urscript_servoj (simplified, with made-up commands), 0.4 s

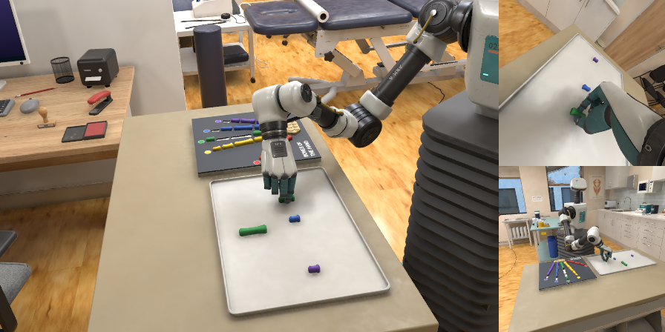R joints 34 18 102 50 -102 -40, 536 -236 819, 0 -1 -100, 53 85 0, 0, tips 15 36 124, 16 57 126, 7 43 72, -10 40 63, -21 39 57. Torso joints 251. Base. Camera 1148 429 1458, -52 -68 -52, -77 63 -6
servoj([0.6000, 0.3218, 1.7762, 0.8731, -1.7881, -0.7024])
rq_move(255)
set_thumb([0.015, 0.036, 0.124])
set_index([0.016, 0.057, 0.126])
set_middle([0.007, 0.043, 0.072])
set_ring([-0.010, 0.040, 0.063])
set_little([-0.021, 0.039, 0.057])
set_torso([0.251])
set_base([0.000, 0.000, 0.0000])

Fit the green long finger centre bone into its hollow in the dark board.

servoj([0.6224, 0.3521, 1.7991, 0.9119, -1.8161, -0.6680])
set_thumb([0.016, 0.047, 0.120])
set_index([0.018, 0.045, 0.122])
set_middle([0.007, 0.043, 0.067])
set_ring([-0.010, 0.040, 0.059])
set_little([-0.021, 0.040, 0.055])
set_base([0.000, 0.000, 0.0002])
